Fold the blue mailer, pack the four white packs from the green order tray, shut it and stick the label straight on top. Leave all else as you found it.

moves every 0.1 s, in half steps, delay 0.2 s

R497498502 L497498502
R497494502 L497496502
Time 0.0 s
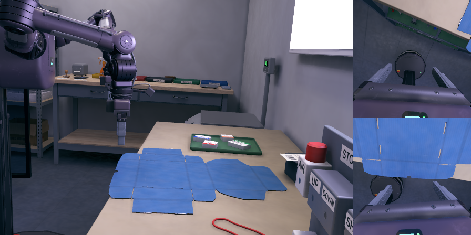C511 R460573517500600500519500402110e393483493 L431566629500600500519500402110e410473697

R496484500e504484502 L498486501e501488497
R496472500e504470502 L498474501e502474496
R497462502e506458503 L497462502e503464498
R497452502e505452504 L497454502e502458499
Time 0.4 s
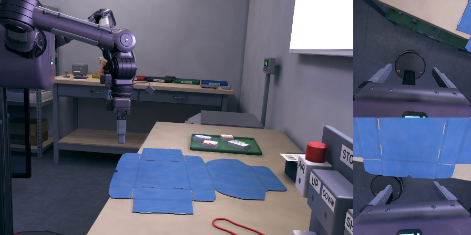C511 R460571517500600500519500402110e393482493 L432564629500600500519500402110e410472697

R496444500e502452503 L498446501e499454498
R496450500e504454502 L498450501e499458498
R498456501e505456504 L497458502e501460497
R498462501e506458503 L497464502e502464496
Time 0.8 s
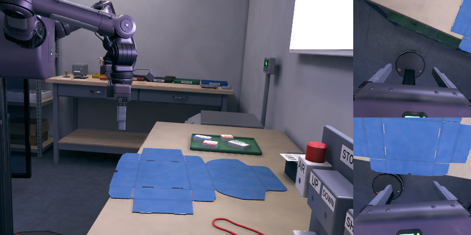C511 R460560517500600500519500402110e392473493 L432553629500600500519500402110e409462697

R497460502e504458502 L498462501e503464498
R496458500e504456502 L498460501e501462497
R496460500e504458502 L497462502e501464497
R497464502e506460503 L497464502e503466498
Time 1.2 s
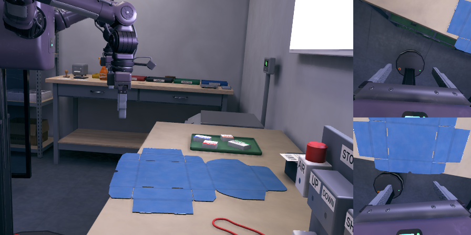C511 R460551517500600500519500402110e393464493 L432545629500600500519500402110e409453697

R497460502e506456503 L497460502e503462498
R497456502e505454504 L497458502e502458496
R496456500e504454502 L497456502e501460497
R496458500e504456502 L497458502e501462497
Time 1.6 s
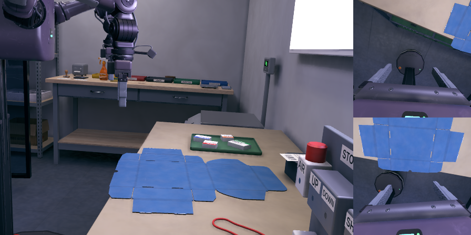C511 R460543517500600500519500402110e393456493 L431536629500600500519500402110e409445697

R497460502e506458503 L498462501e502464496
R497466502e506458503 L498468501e504466495
R496476500e506462503 L497478502e504472495
R496488500 L497488502e503486498
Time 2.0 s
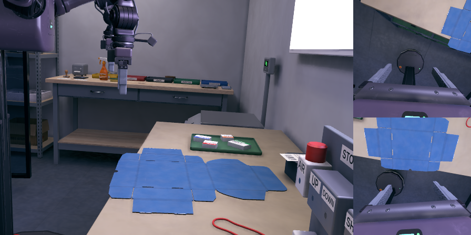C511 R460534517500600500519500402110e392447493 L432527629500600500519500402110e409436697

hold
hold
hold
hold
hold
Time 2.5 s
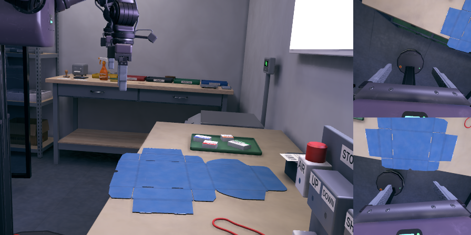C511 R460532517500600500519500402110e393442493 L431525629500600500519500402110e410432697

B501497499
B503492498
B505486497
R500500496 B506479495
B508472493
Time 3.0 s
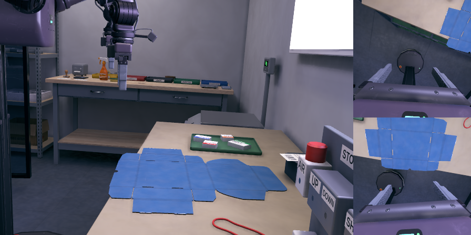C511 R460532516500600500518500402110e393442491 L432525628500600500518500402110e411432695

B511466492
B512462491
B513458490
B515454489
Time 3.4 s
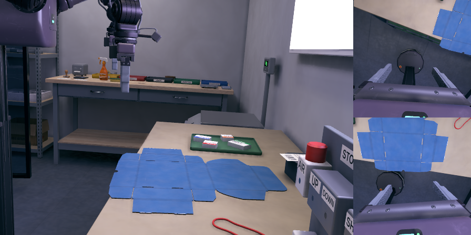C511 R464532503500600500516500401110e397442479 L438525615500600500517500401110e418432682

B516450489
B516448488
B516447487
B517446487
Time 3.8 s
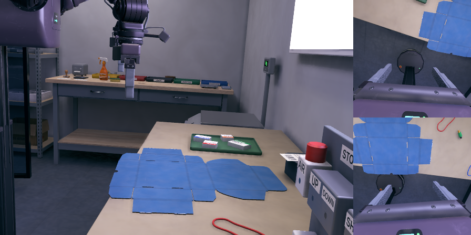C511 R471532480500600500513500401110e402442459 L448525593500600500513500401110e431432661

B517446487
B516446487
B516448488
B516451489
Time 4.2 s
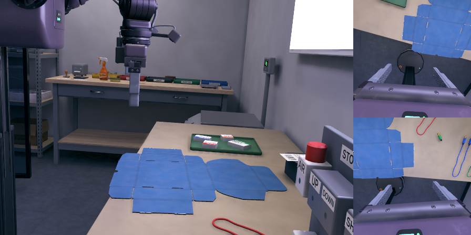C511 R477532452500600500509500400110e408442434 L459525566500600500509500400110e444432635

B514454489
B513458490
B512463491
B510468492
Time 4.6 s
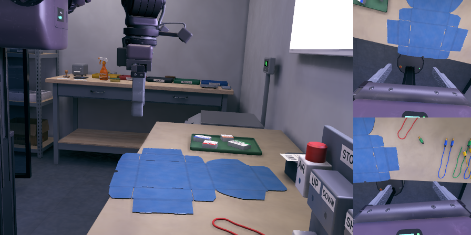C511 R482532426500600500506500400110e412442411 L468525541500600500506500400110e456432611

B508473494
B507479495
B505486496
B502492498
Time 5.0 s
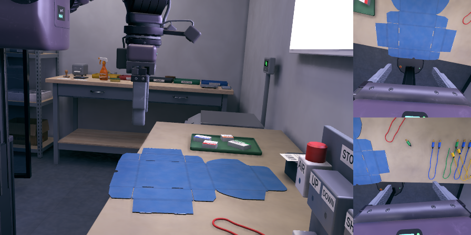C511 R484532409500600500503500400110e414442395 L474525524500600500503500400110e463432594

hold
hold
hold
hold
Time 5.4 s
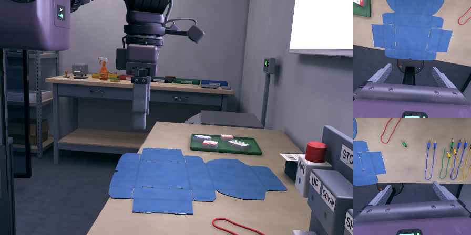C511 R485532404500600500502500400110e415442391 L475525519500600500502500400110e465432590

hold
E501500
E516503
R495496504 E544509
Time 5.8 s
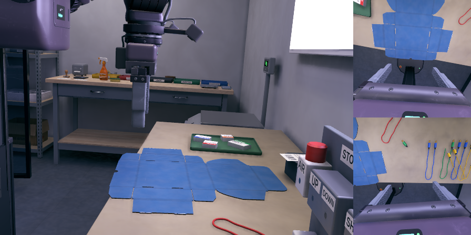C511 R485532404500600500502500400110e415442391 L475525520500600500502500400110e465432589

E578516
E606522
E620524
E617524
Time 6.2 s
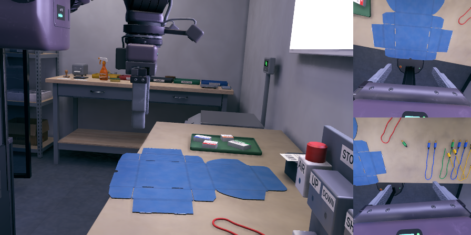C511 R485532404500600500502500400110e415442391 L475525519500600500502500400110e465432589

E596519
E562513
hold
hold
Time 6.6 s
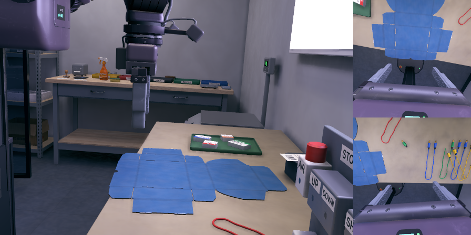C511 R485532404500600500502500400110e415442391 L475525519500600500502500400110e465432589

hold
hold
hold
hold
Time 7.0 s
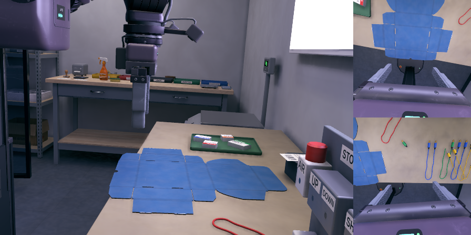C511 R485532404500600500502500400110e415442391 L475525519500600500502500400110e465432589

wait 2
L498498504500496500500
L500500502498492500500
L500500502498490500500
L500500502498486500500
L502500502498482500500
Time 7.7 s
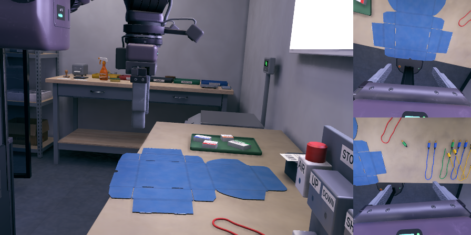C511 R485532404500600500502500400110e415442391 L475525519500600499506499400110e465432590

L504500502498478500500
L504502502496472500500
L504502500496468500500
L506502502496466500500
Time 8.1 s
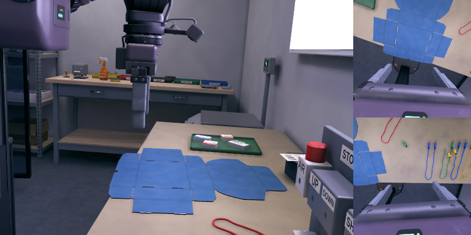C511 R485532404500600500502500400110e415442391 L477525519500600498522498402110e465433591

L508502503496462500500
L508504503496458500500
L510504503494456500500e501510508
L510504505494452502500e501512512
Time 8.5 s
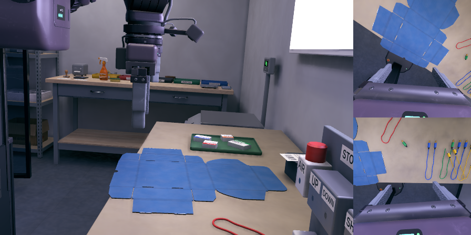C511 R485532404500600500502500400110e415442391 L479526519501600495549495413110e466436593

L510504507494448504500e501514512
L512506507494444504500e501516512
L514506507494442502500e501518512
L514506507494438504500e501518514
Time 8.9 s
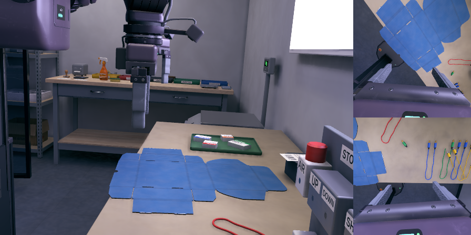C511 R485532404500600500502500400110e415442391 L481527520502600491578493438110e466439596

L514506507492436505500
L515508509492434505500
L515510511492432505500
L517510513492428505500
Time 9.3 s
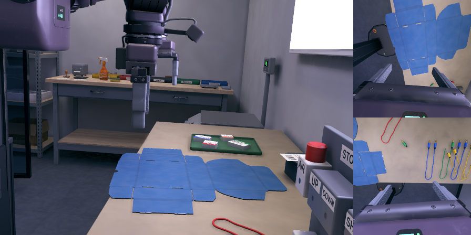C511 R485532404500600500502500400110e415442391 L485529521503599487598494482110e465443600

L517510515491426507500e497514514
L517510517491424509500
L517510517491424509500
L517512519491422509500
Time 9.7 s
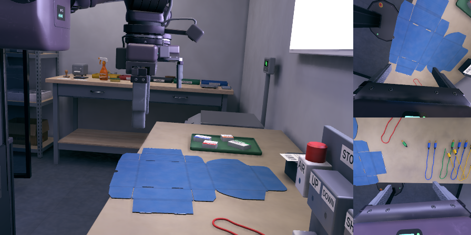C511 R485532404500600500502500400110e415442391 L489532524506598484593500538110e465448604

L518514521491420509500
L518514523491420509500e495520518
L516516525491418511500e495520514
L516518527489418511500e493520516
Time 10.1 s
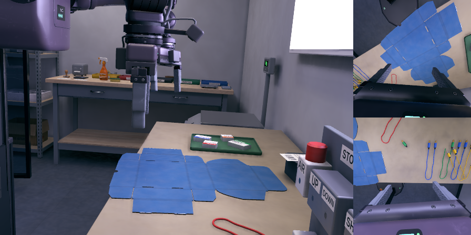C511 R485532404500600500502500400110e415442391 L494535528509598482553511584110e464453609

L516516527489418511500
L514516529489418511500
L514518531489418511500
L514518533491418511500e493520516
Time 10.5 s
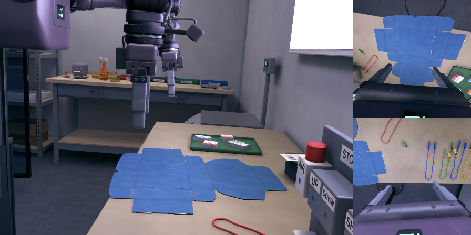C511 R485532404500600500502500400110e415442391 L498539533512597481492520598110e462457613

L514520533491418511500e493514512
L511520535489418509500e489518515
L509520537489420509500e487520519
L509518537489422509500e489520513
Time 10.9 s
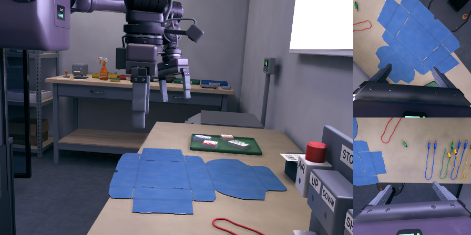C511 R485532404500600500502500400110e415442391 L502543540516597482434523571110e459462617

L509520537489424509500e489518513
L507518537489426509500e489516511
L505520538491426507500e489518511
L505518538491428507500e489514511
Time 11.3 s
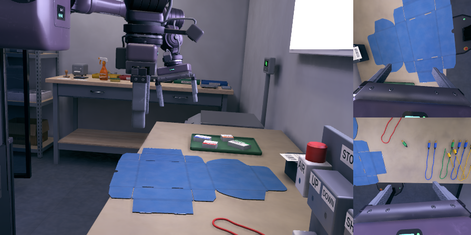C511 R485532404500600500502500400110e414442391 L504548548518597485404521519110e456466621

L503518538491432507500e489512511
L501518538492434505500e489514509
L501518538492436503500e487510513
L501516536492438503500
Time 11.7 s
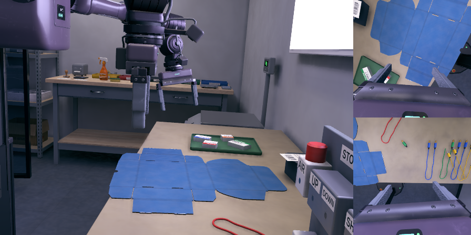C511 R485532404500600500502500400110e415442391 L506553556520597489408515464110e453469625

L499516534492442503500
L497516534494446504500
L495514534494448504500
L498512532494450502500
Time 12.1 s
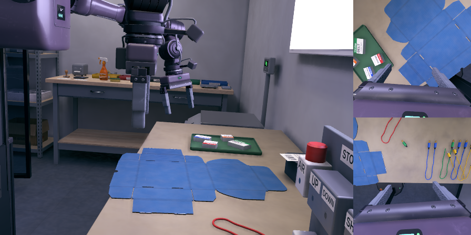C511 R485532404500600500502500400110e415442391 L506556564522597493434509425110e450472628

L498512530494456502500
L498510526496460500500e493500508
L496510526496462500500
L494508524496466500500
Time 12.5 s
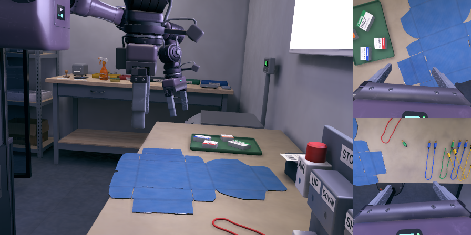C511 R485532404500600500502500400110e415442391 L506559571522597496465504406110e447475630

L495508520496470500500
L497506518498476500500
L497504516498480500500
L497504514498482500500
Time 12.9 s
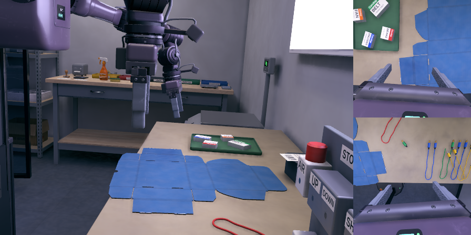C511 R485532404500600500502500400110e415442391 L506562575523597499490502400110e445475631

L497504510498486500500
L497502508498492500500
L498500504500496500500
L496498502500498500500
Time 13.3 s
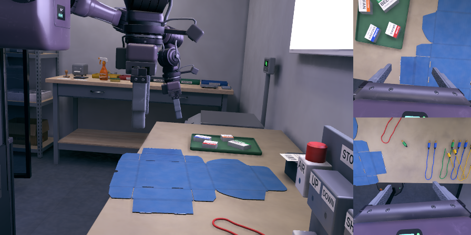C511 R485532404500600500502500400110e415442391 L506563577523597501503500400110e444476632

hold
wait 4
L496498504
hold
hold
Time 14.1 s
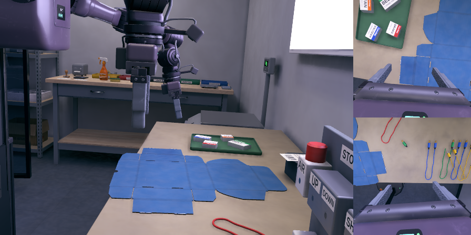C511 R485532404500600500502500400110e415442391 L505563578522597501504500400110e444476632

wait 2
R496500500500502500500
R492502495500504498500
R491506491500506498500
R489510489502510498500e494506498
